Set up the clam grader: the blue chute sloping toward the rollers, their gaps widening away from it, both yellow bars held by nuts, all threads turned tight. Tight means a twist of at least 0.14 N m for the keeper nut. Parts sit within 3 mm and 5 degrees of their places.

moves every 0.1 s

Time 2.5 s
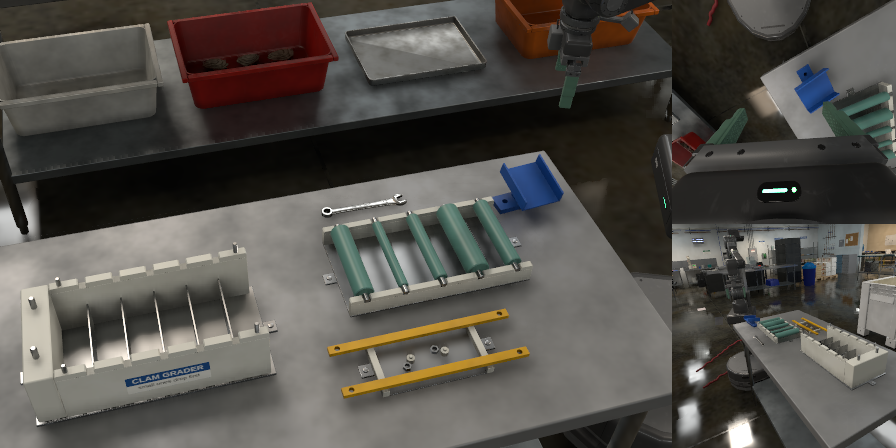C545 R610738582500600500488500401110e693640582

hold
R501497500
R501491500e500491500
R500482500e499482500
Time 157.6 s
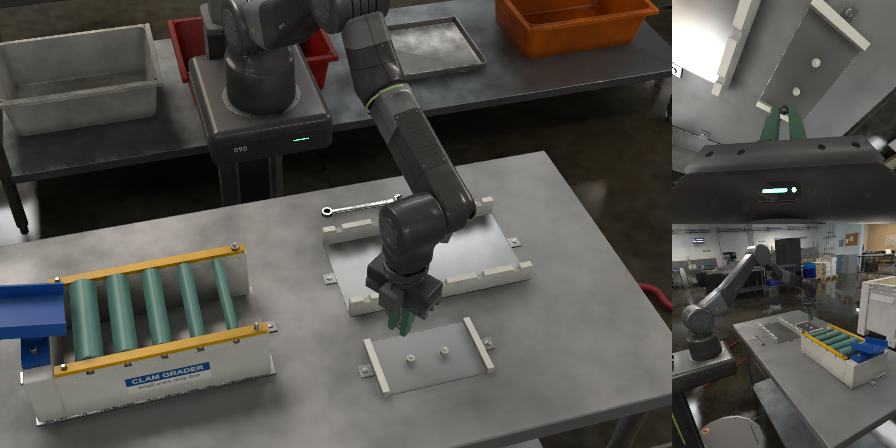C545 R528772463500600500584500446012e506667540

R472486497500455501500
R471486497501454500500
R471486496500454500500
R471486496500454500500
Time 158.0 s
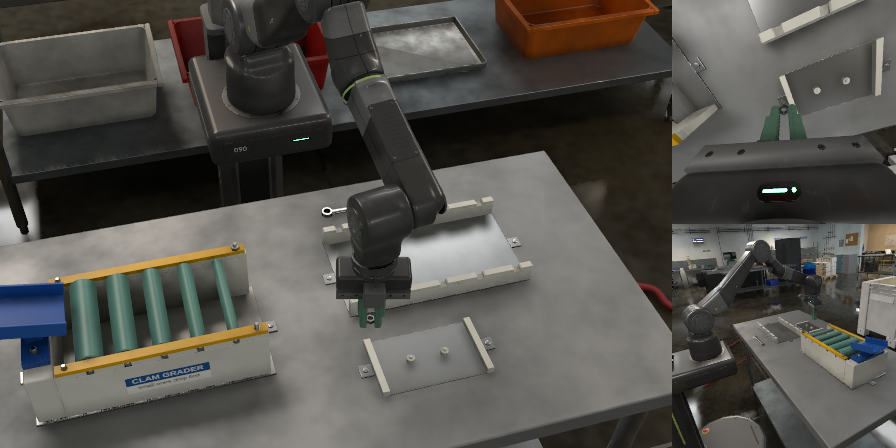C545 R516766461500600500599500510012e499662540

R472486497500454501500
R471486497500454501500
R471486497500454500500
R472486497500454500500
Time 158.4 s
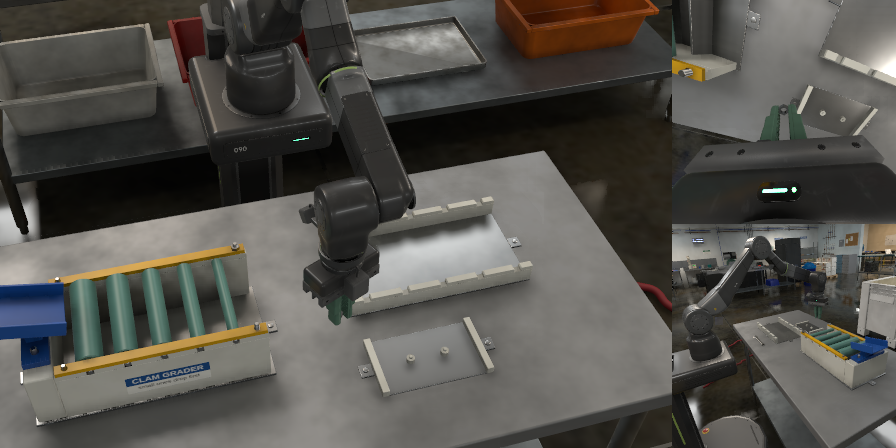C545 R504761459500600500571500571012e492659541

R472486497500455500500
R472486497500455500500
R471486497500454500500
R472486497500454500500
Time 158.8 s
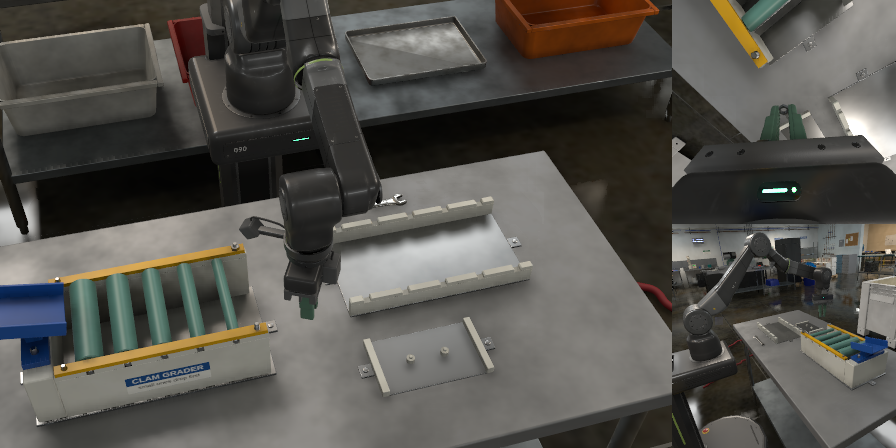C545 R491755458500600500511500599012e486656541

R472488497500454501500
R472491497500454501500
R473496497500456500500
R475499497500460500500
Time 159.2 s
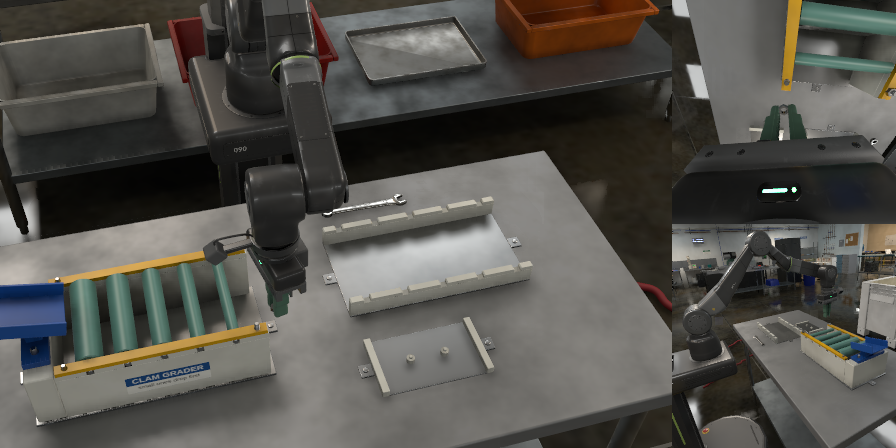C545 R480752456500600500448500586012e480655540

R480504498500467500500
R485508499500474500500
R490511500500483500500
R494510500499490500500
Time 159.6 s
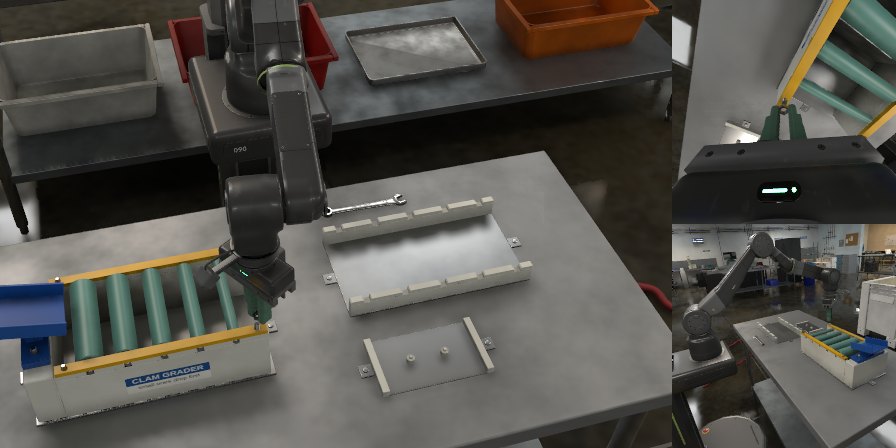C545 R474756455500600500423499564012e477657538

R497506501499495500500
hold
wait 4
R501499501
hold
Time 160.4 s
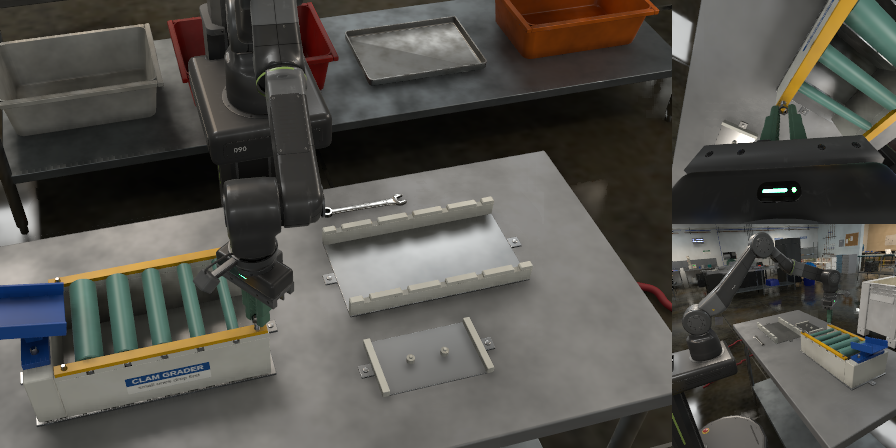C545 R474757455500600500421500562012e476657538

hold
hold
R500501500500494500500
R499503500501488500500
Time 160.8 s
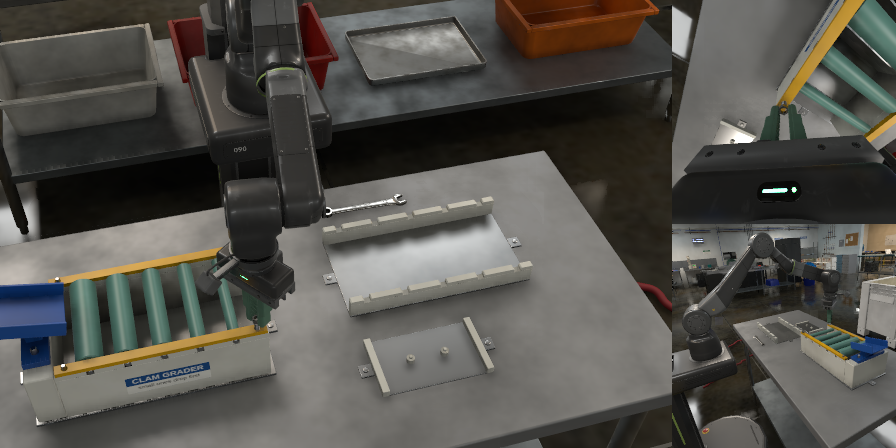C545 R474758455500600500418500557012e476657538

R499503501501485500500
R500503501500484499500
R500502501500483499500
R500502501500484500500
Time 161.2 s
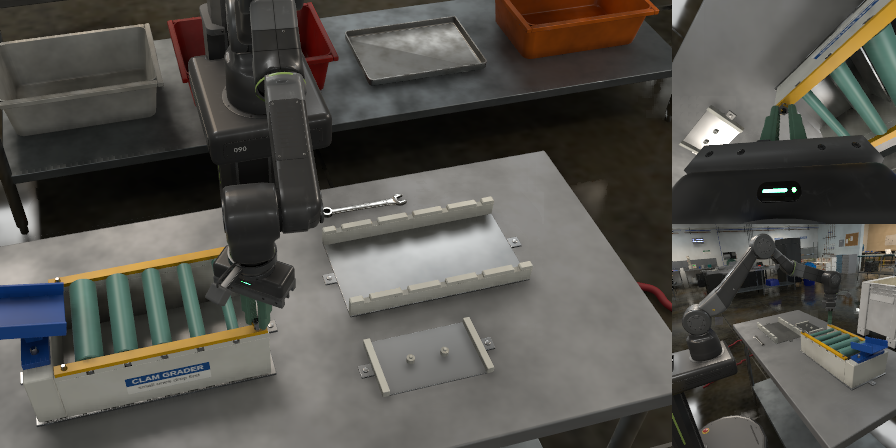C545 R474759455500600501408500539012e476658537

R500502501500487500500
R500503502500490500500
R500504502500494500500
R500505501
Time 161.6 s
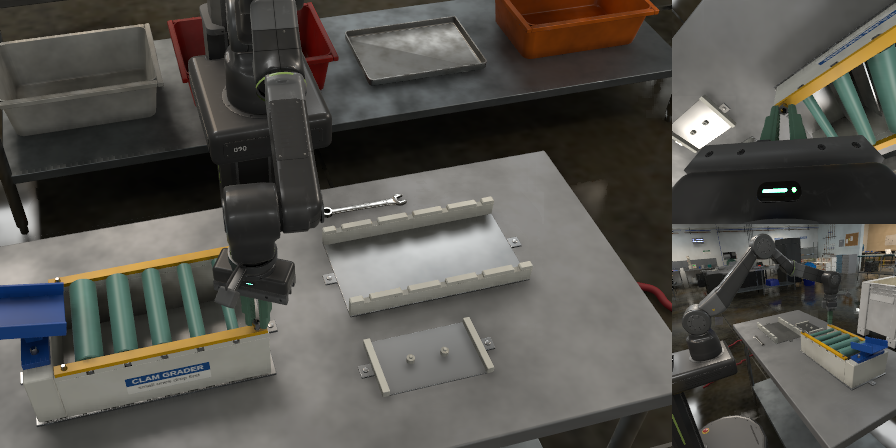C545 R473759455500600501403500524012e476658537

R500506501
R500507501
hold
hold
R500505502
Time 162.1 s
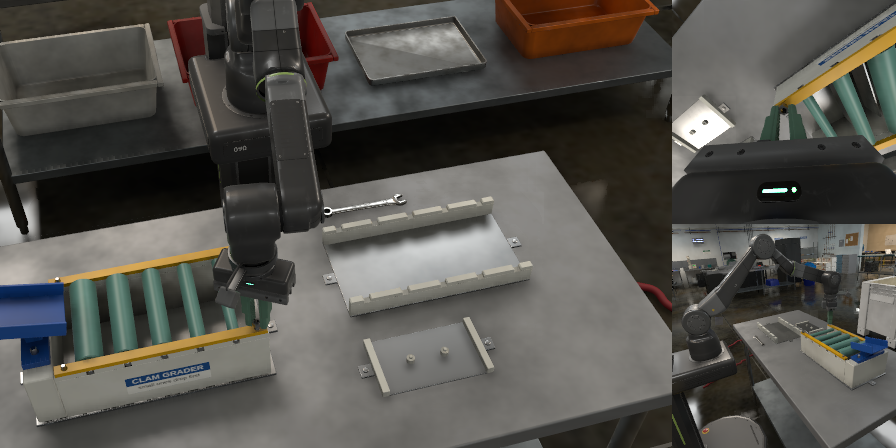C545 R473759455500600501403500524012e476659537

R500503502
hold
R499503502
R499503501
hold
R500503500
hold
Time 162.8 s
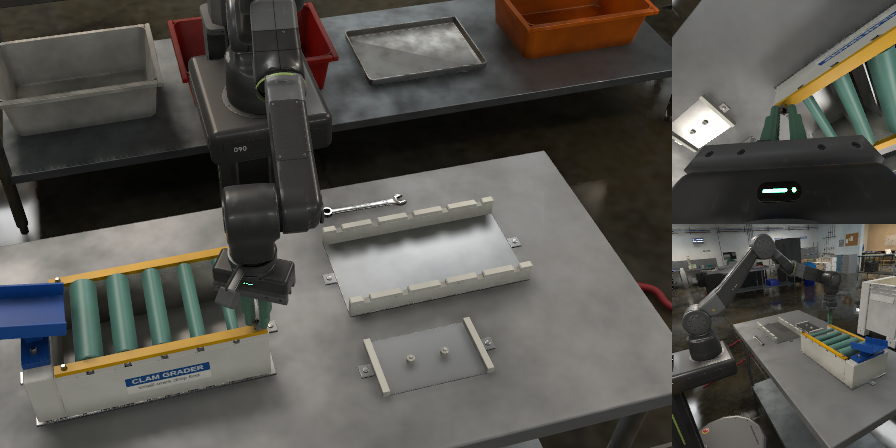C545 R473759455500600501403500524012e476659537

R501503501
hold
R501503502
R501503503
R500503504
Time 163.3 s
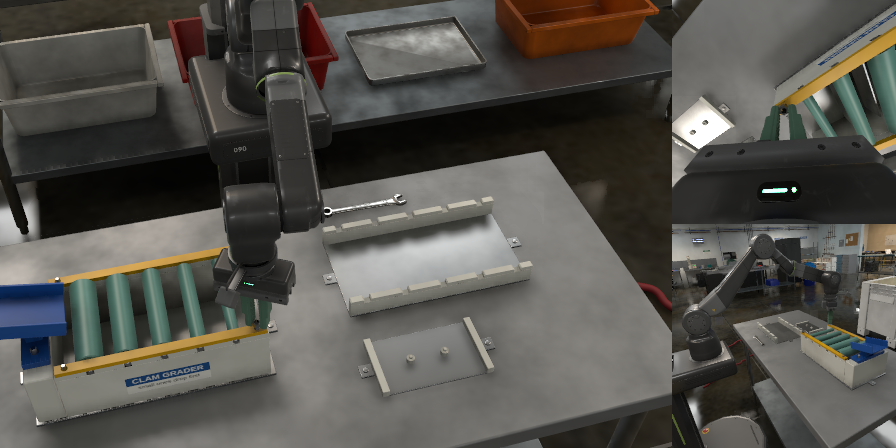C545 R473759455500600500403500524012e476658537

R499503504
R498503502
R498500500
R499498499
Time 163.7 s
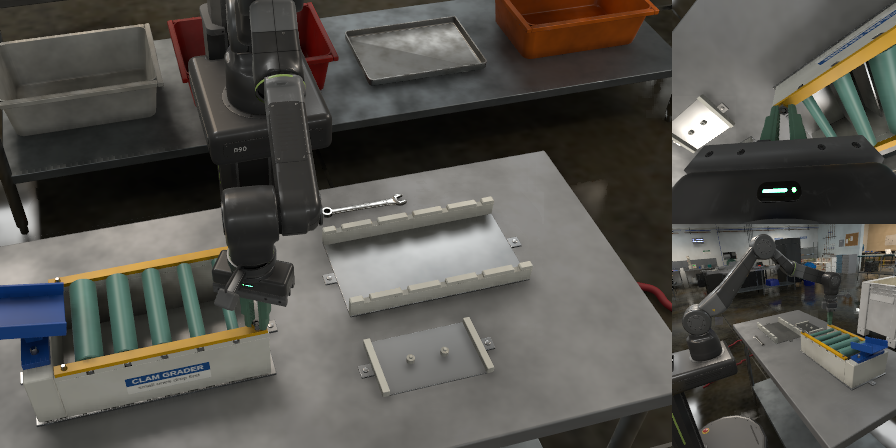C545 R473760455500600501403500524012e476659537

R500498498
R501498498
R502498498
R502498499
R503498500
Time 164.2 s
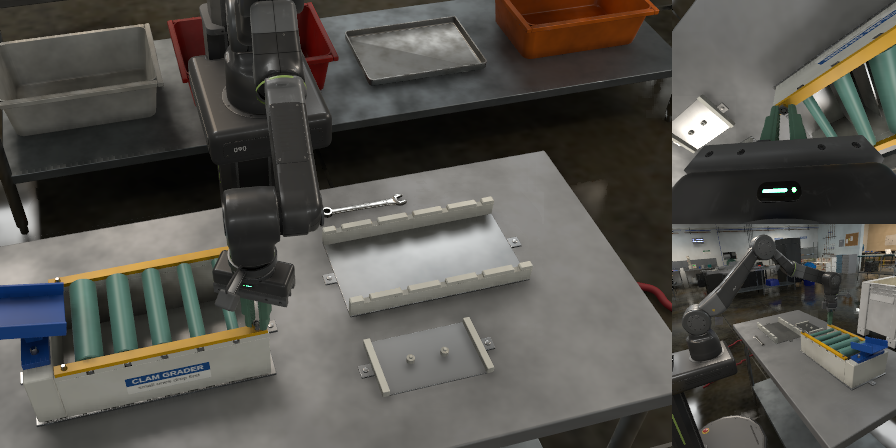C545 R473760455500600502403499524012e476659536

R502499501
R501499502
R500501501
R500502500
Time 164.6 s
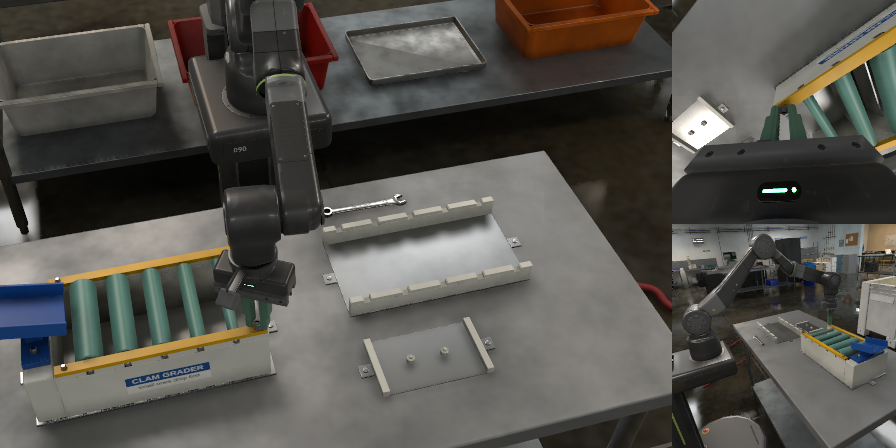C545 R473760455500600501403500524012e476659537

R500502500
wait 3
R500500501
hold
hold
R501500501499523500500
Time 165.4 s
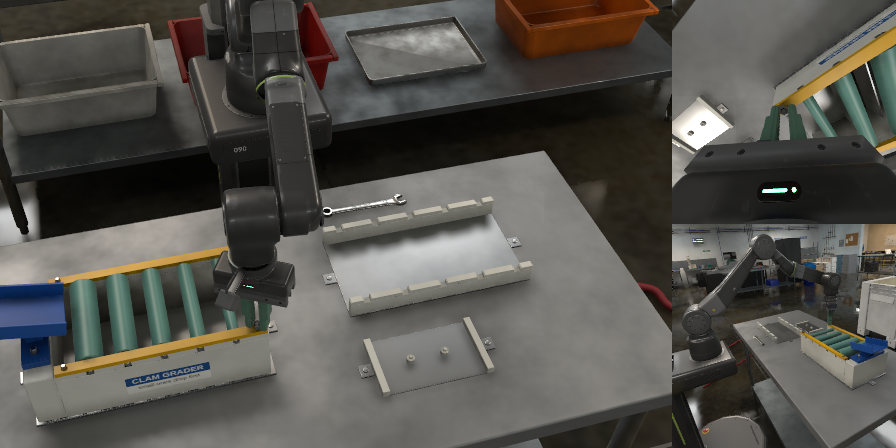C545 R473761455500600501403500524012e476659536

R501500500499545500500
R501500500500554500500
R501500500500555501500
R501500500500555501500
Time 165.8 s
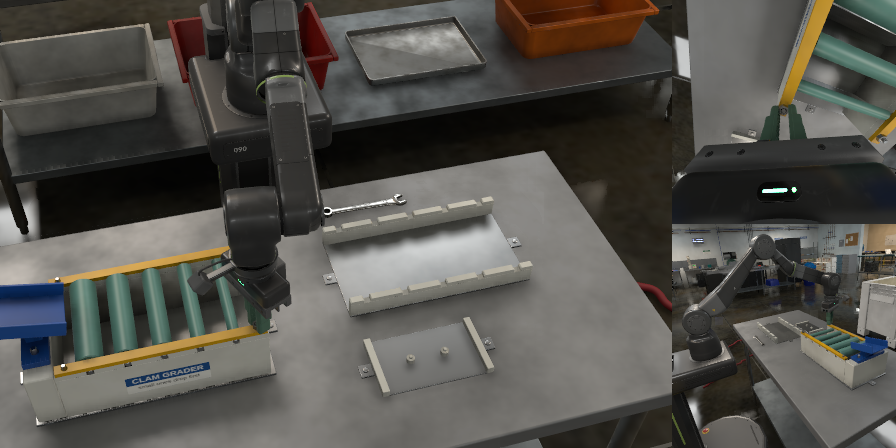C545 R474761455500600500443500582012e477659537

R500500500500555500500
R500500500500555500500
R499500500501555500500
R499500501501555500500
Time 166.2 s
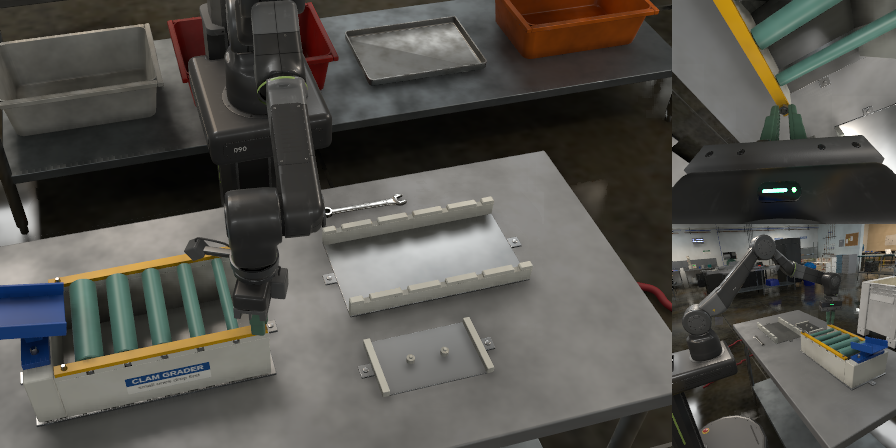C545 R474761454500600500520500598012e477659536

R499500501501555501500
R498500502501555501500
R498500502500555500500
R498500502500556500500
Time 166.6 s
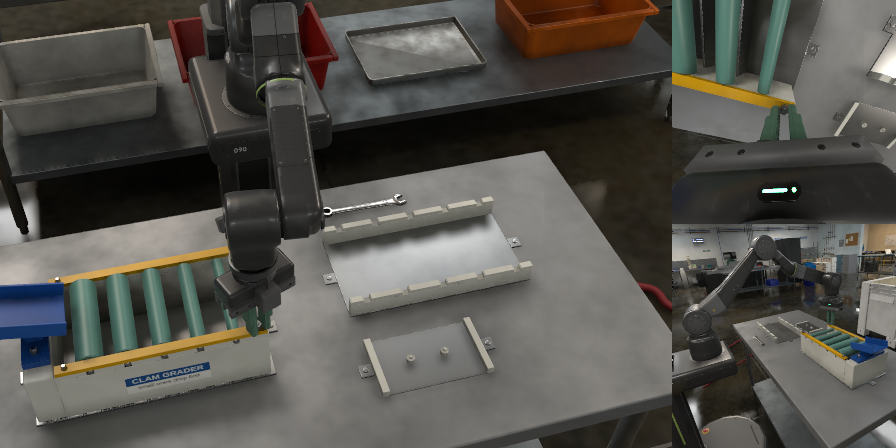C545 R474761453500600500579500561012e476660536

R498500503501556500500
R499500503501555500500
R499500504501555500500
R499500504501555500500
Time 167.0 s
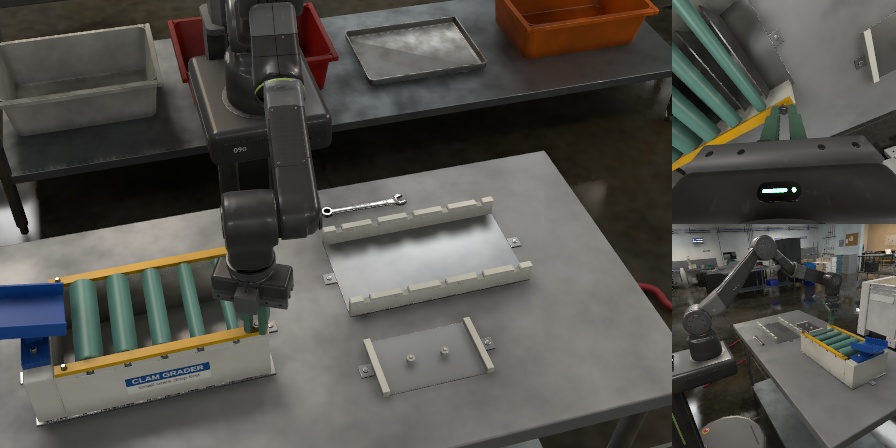C545 R473761453500600500596500474012e476660536

R499500504501555500500
R500500504501555500500
R500500504501555500500
R501500504501555500500
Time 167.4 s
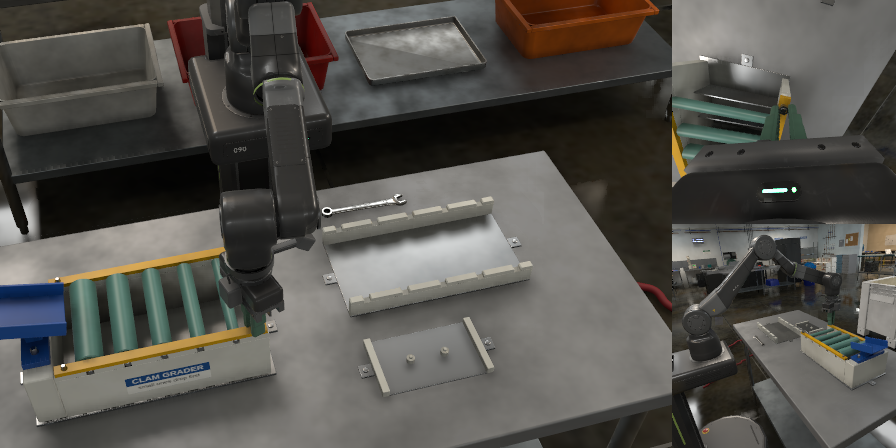C545 R472761453500600500547500412012e476659536

R501499504500555500500
R502499504500555500500
R502499504500555500500
R502499504500555500500
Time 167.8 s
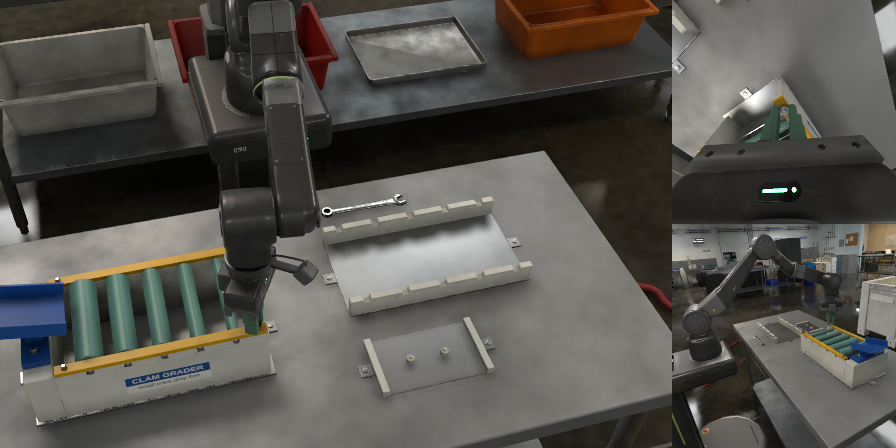C545 R472761454500600500478500402012e476659536

R502499503500555500500
R503499503500554500500
R503499502500551500500
R502499502500533500500
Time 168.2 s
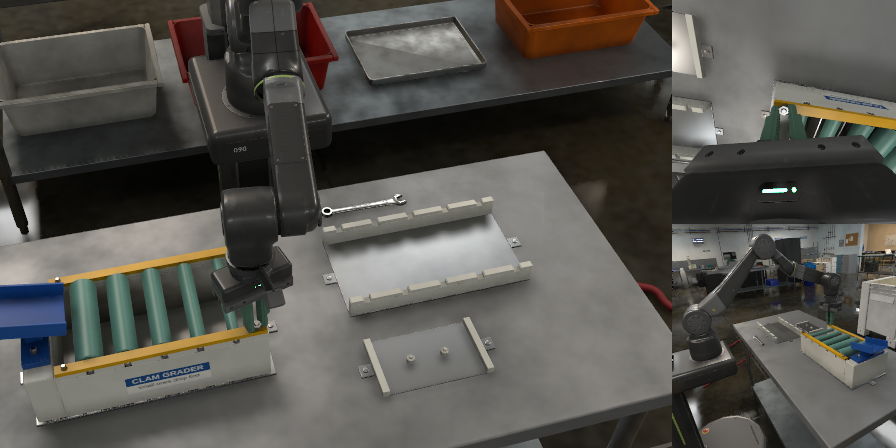C545 R473761455500600500415500448012e476659537

hold
hold
hold
R501499501500500500516
hold
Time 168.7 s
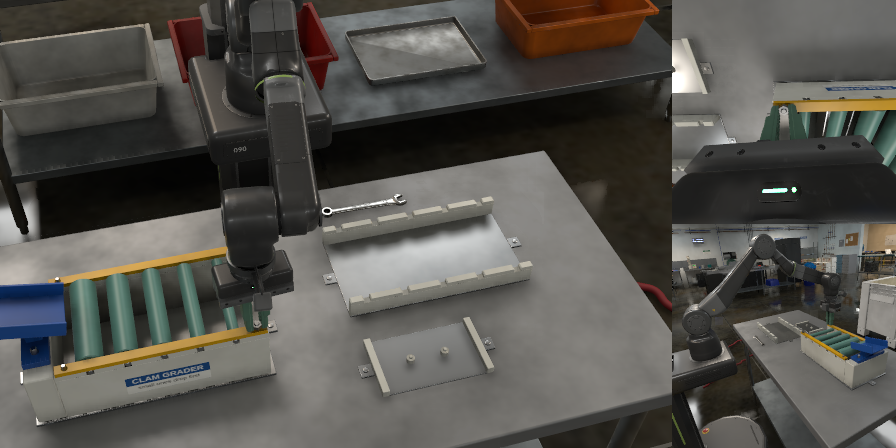C545 R473761455500600501406500466012e476659537

hold
hold
hold
hold
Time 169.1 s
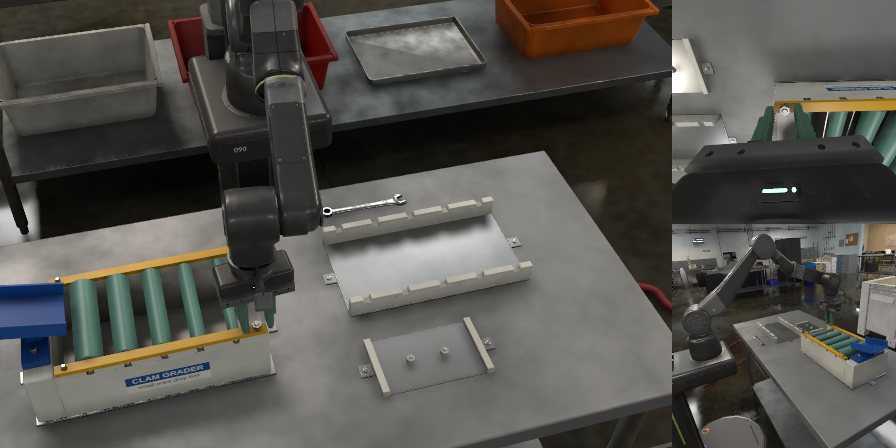C545 R473761455500600501406500466028e476659537

R500499501500488500500
R500500501500466500500
R500500500500451499500
R500500500500446499500
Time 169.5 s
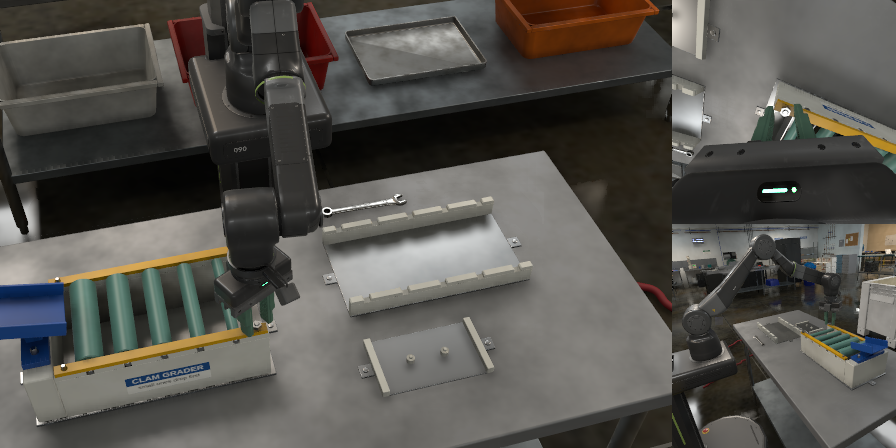C545 R473761455500600501428500430028e476659536

R500499500500446500500
R501500500500445500500
R501500500500445499500
R500500501500446499500
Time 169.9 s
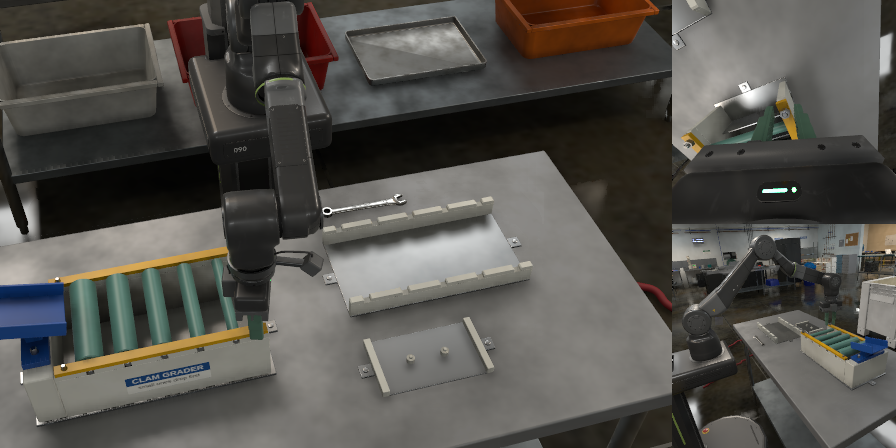C545 R473762454500600501511501401028e476660536

R500499501500446500500
R500499501499445500500
R500499501500445500500
R500499501500446500500
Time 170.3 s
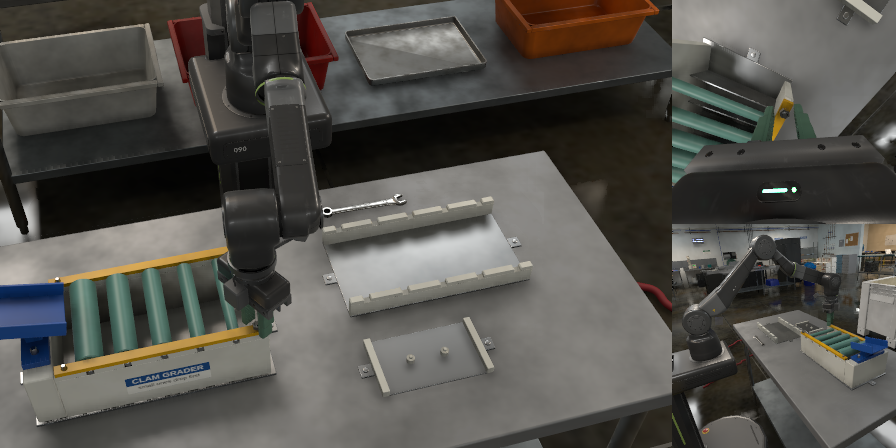C545 R473761454500600501579501439028e476659536

R500499501500446499500
R500499501500445499500
R500499501500445500500
R500499501500445500500
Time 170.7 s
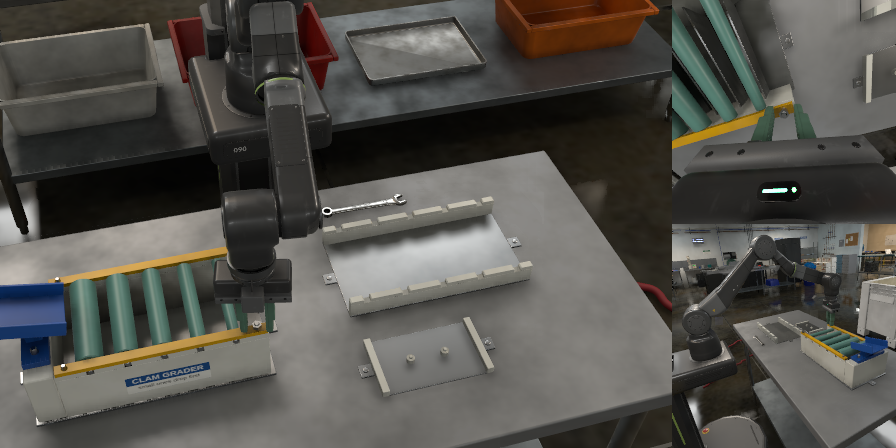C545 R473761454500600501599500515028e476659536

R500499501500446500500
R500499501500446500500
R501500502500445500500
R500500501500445499500
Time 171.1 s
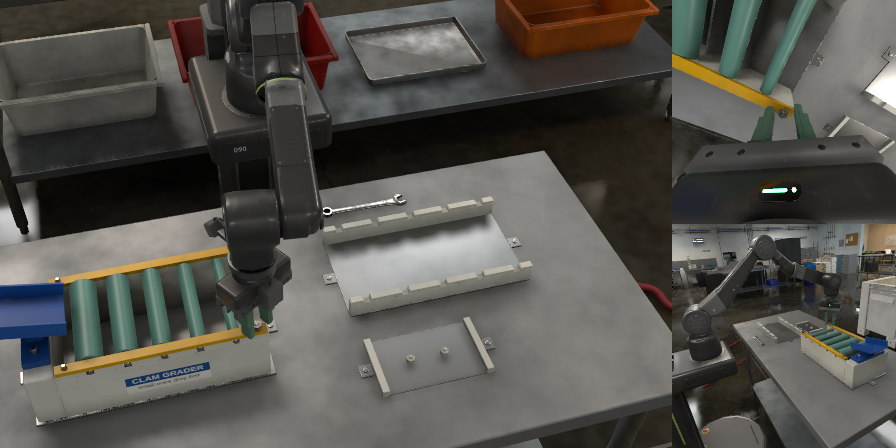C545 R473762454500600501558499582028e476660536

R500499501500446499500
R500499501499446500500
R500499501499445500500
R500499501500445500500
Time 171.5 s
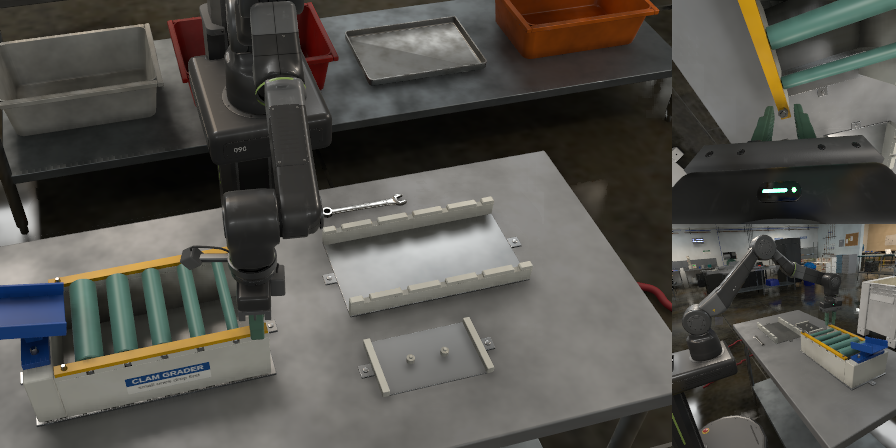C545 R473762454500600501481499598028e476659536

R500499501500446500500
R500499501500446499500
R500499501500457499500
R500499501500479500500
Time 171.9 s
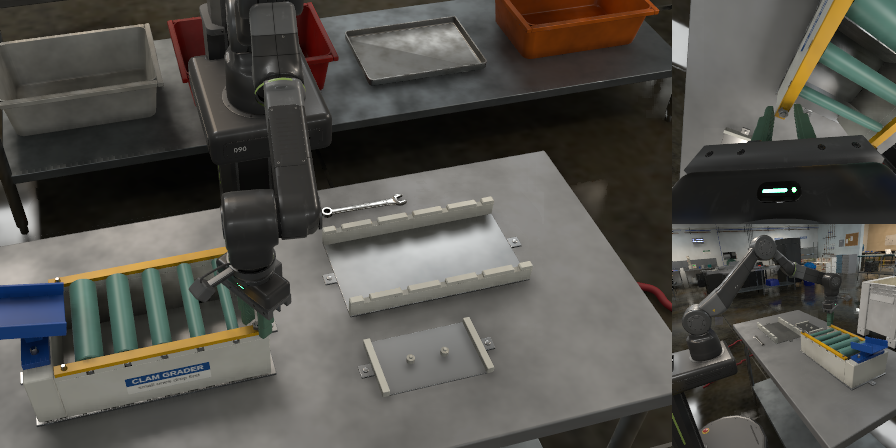C545 R473762454500600501424500565028e476660536

hold
hold
hold
R500499501500500500472
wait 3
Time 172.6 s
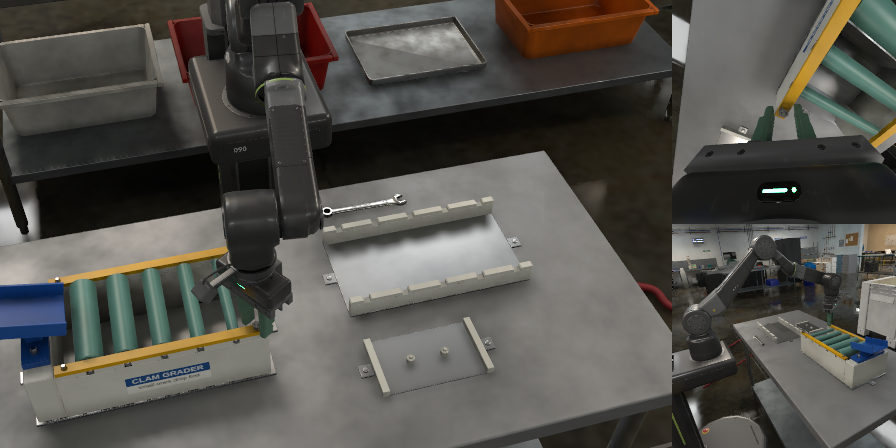C545 R473761454500600501423499564028e476660536

hold
hold
hold
hold
R500499502499512500500
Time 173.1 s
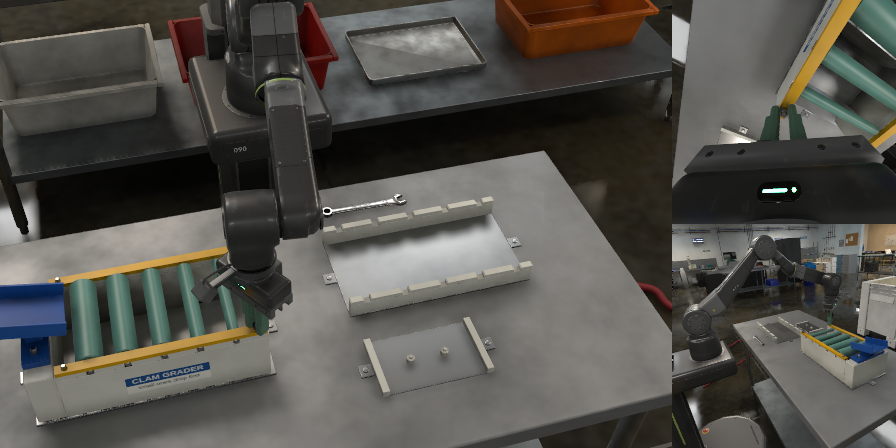C545 R473761454500600501423499564012e476660536

R500499502499533500500
R500499502500549500500
R500499502501554500500
R500499502501555500500
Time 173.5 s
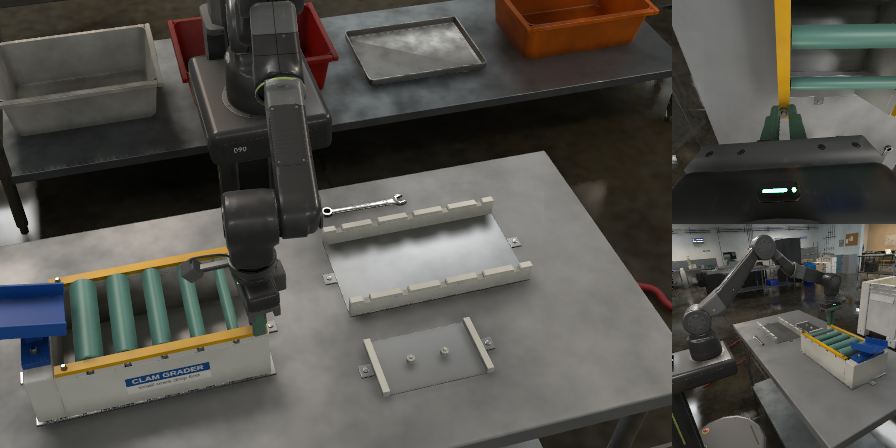C545 R473761454500600500474500597012e476659536

R500499502500555501500
R500499502501555501500
R500499502501555500500
R500499503500555500500
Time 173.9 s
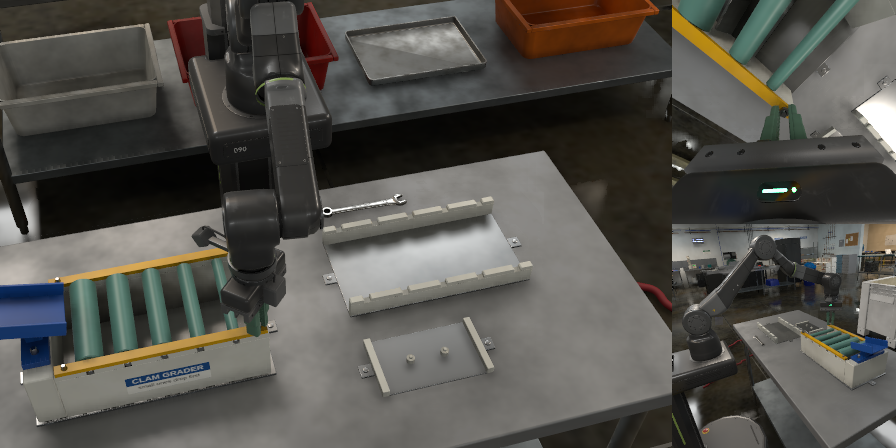C545 R473762454500600500552500585012e476659536

R500499503500554500500
R500499503501554500500
R500499503501555500500
R500499503501555500500
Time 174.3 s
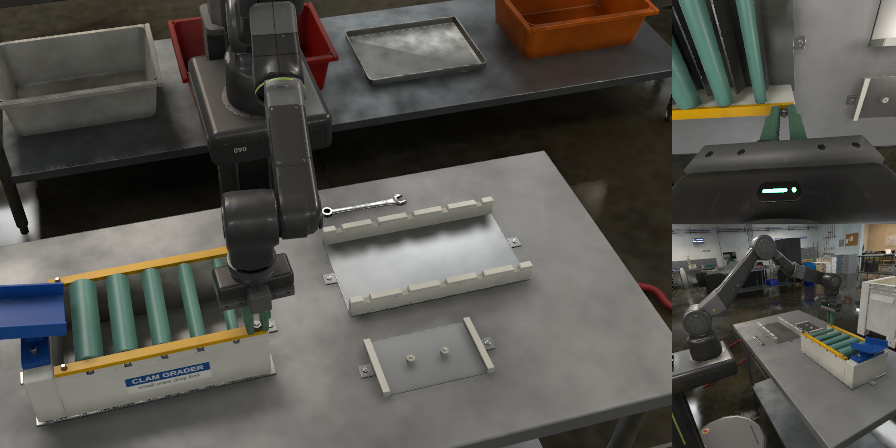C545 R473762454500600500598500522012e476659536

R500499503501554500500
R500499503501554500500
R500499503501555500500
R501499503501555500500
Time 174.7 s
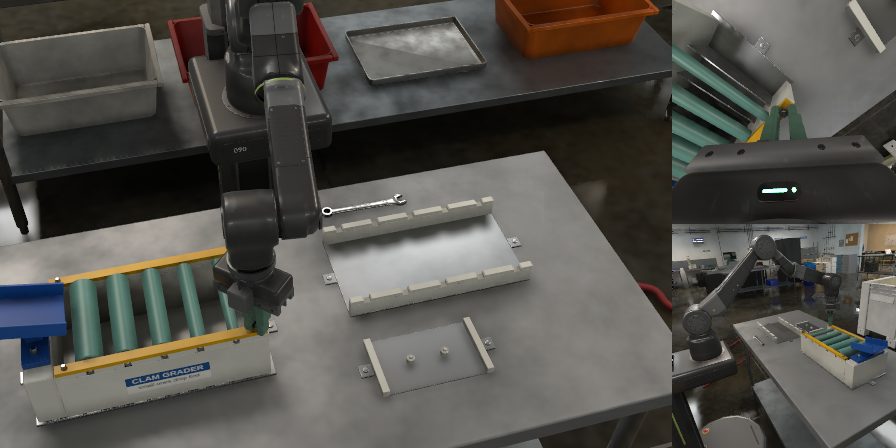C545 R473762454500600500583500445012e476659536

R501499503501555500500
R501499503500554500500
R501499503500554501500
R501499503501555500500
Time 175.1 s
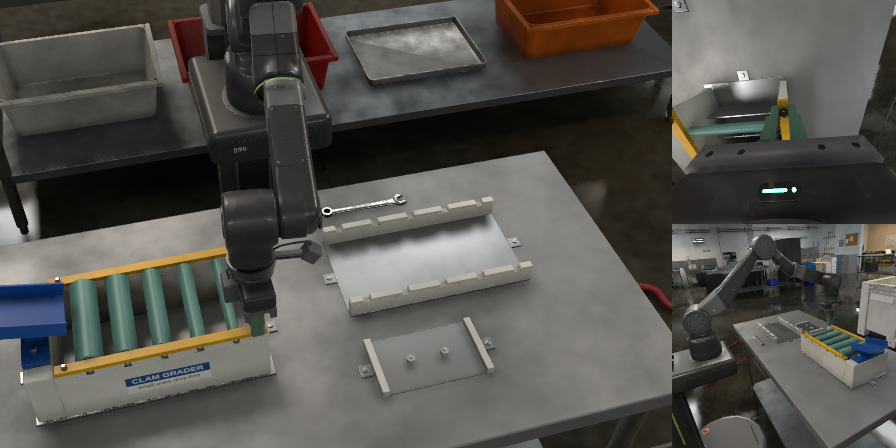C545 R473762454500600500518500402012e476659536

R501499502501555500500
R501499502501554500500
R501499502500554500500
R501499502500555500500
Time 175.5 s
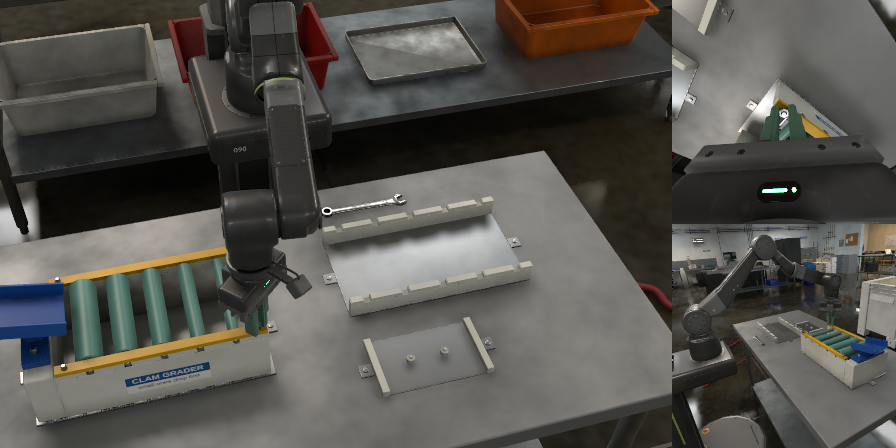C545 R473762454500600500441500419012e476659536

R501499502500555500500
R501498502500542500500
R501498502501521500500
hold
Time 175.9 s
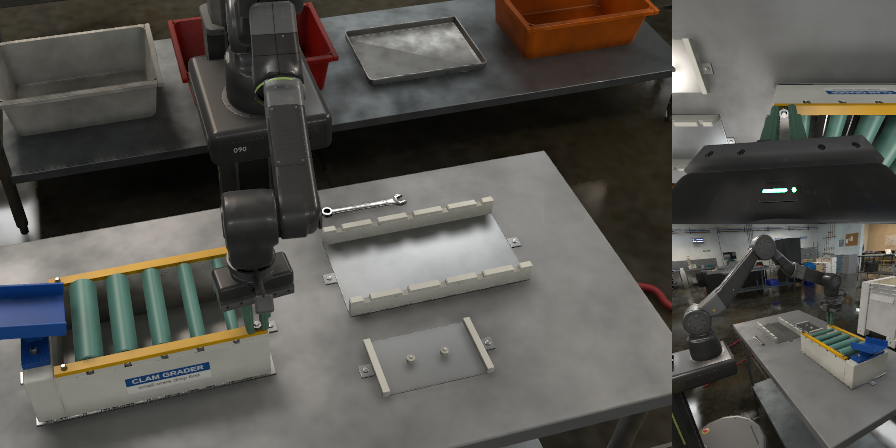C545 R473762454500600500406500465012e476659536

hold
R501498502500500500510
hold
hold
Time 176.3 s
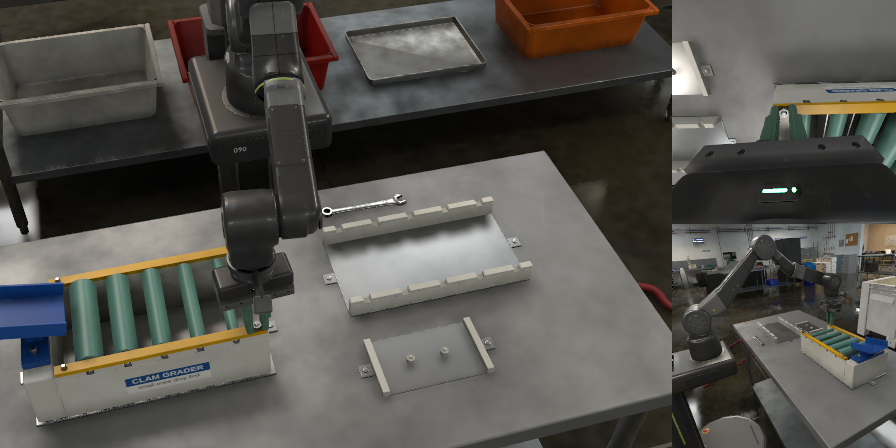C545 R473762454500600501406500466022e476659536

R500499501
R500500500500496500500
R500500501500477500500
R500499501500457500500
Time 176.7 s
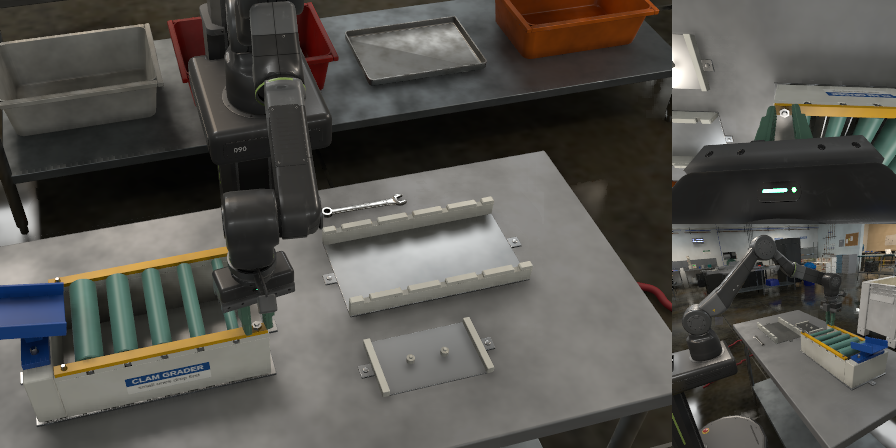C545 R473762454500600501408500460022e476659536

R500499501500447500500
R500499501500446500500
R500499501500446499500
R500499501500445499500
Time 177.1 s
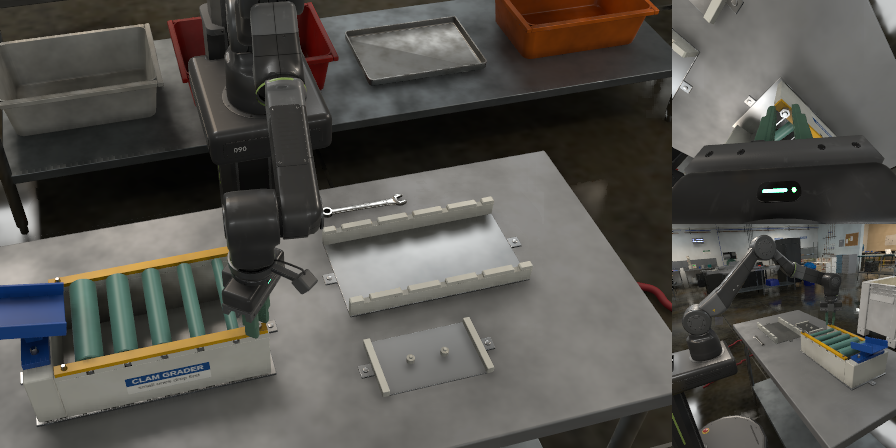C545 R473762454500600501461501408022e476660536

R500499501500445500500
R500499501500446500500
R500499501500446499500
R500499501500445499500
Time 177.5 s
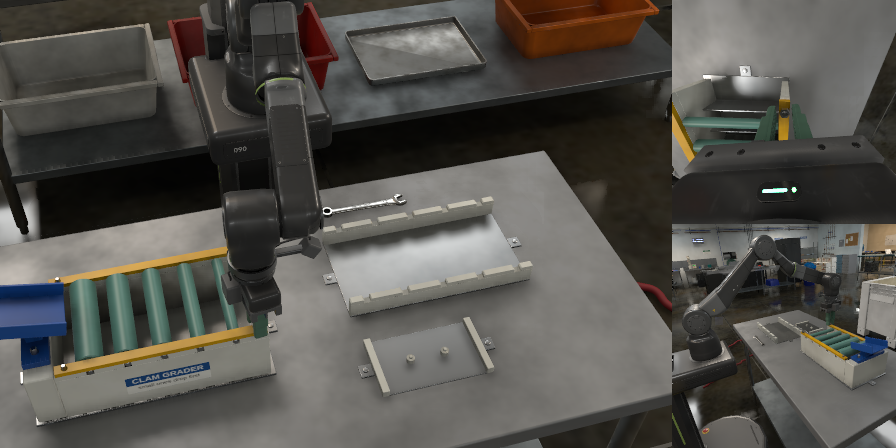C545 R473761454500600501548501412022e476660536

R500499501499445500500
R500499501499445500500
R500499502500446500500
R500499501500446500500
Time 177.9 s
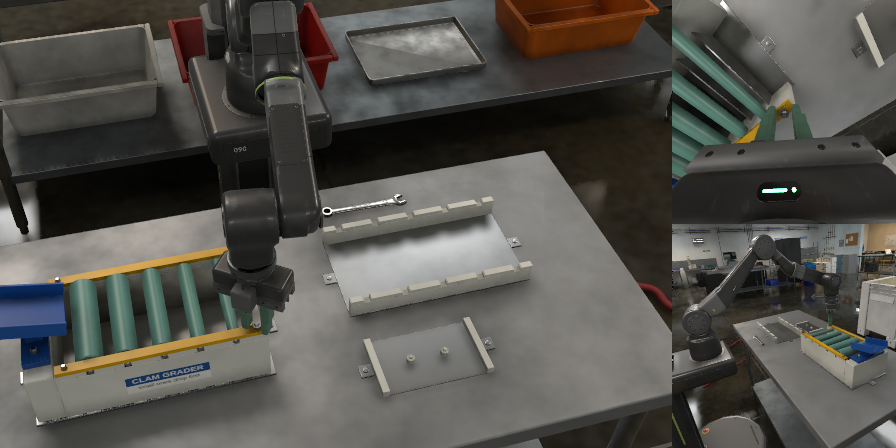C545 R473761454500600500597500475022e476659536

R500499501500445500500
R500499501500445500500
R500500501500446500500
R501500501500446500500
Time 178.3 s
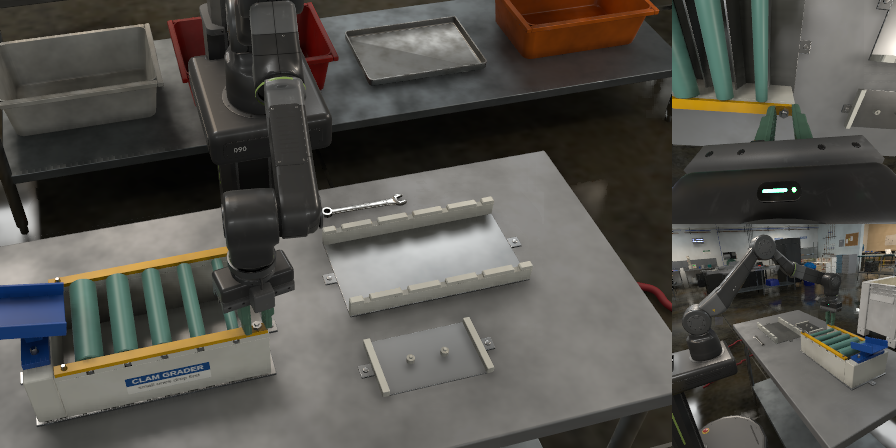C545 R473762454500600500585500552022e476659536

R501499501500445500500
R500499501500445500500
R500499501500446499500
R500499501500446499500
